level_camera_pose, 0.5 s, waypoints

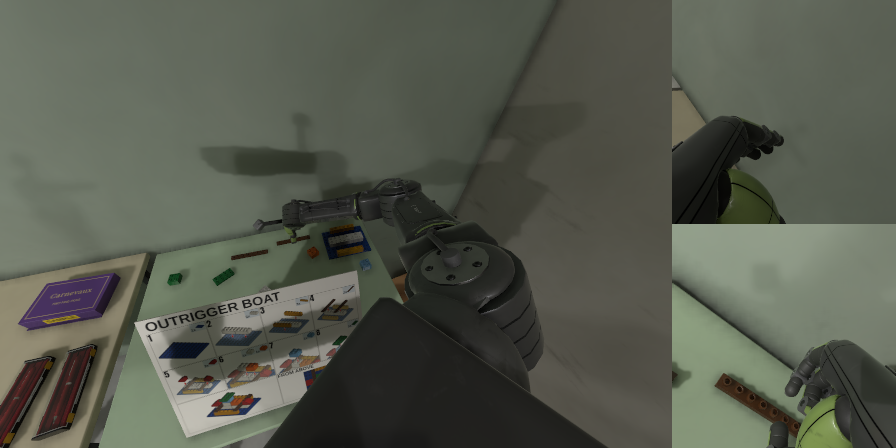R -158 647 565, 0 100 0, -28 0 96, 14, tips 17 26 107, 17 67 108, 6 43 74, -10 40 66, -22 39 60. L -527 134 150, 23 37 90, 97 -4 -23, 96, tips 15 12 123, 21 -106 124, 4 -106 125, -13 -107 122, -28 -104 102. Base. Head -50 46. Camera 690, 0 72 69, 100 0 0
R460662391500600500472500596014t500500500i500500500m500500500r500500500l500500500 L368533287523537590597496477096t500500500i500500500m500500500r500500500l500500500 B500500500 E500500

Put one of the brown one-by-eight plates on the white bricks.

R460674393501600501473499596014t500500499
